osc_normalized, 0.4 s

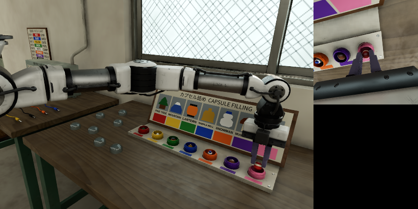R 743 -452 59, 0 -1 -100, 2 -100 1, 19. Base. Camera 137 -526 416, 75 58 -33, 62 -79 2

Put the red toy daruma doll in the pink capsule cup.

[0.001, 0.001, -0.076, 0.000, 0.000, 0.000, 0.69, 0.000, 0.000, 0.000]
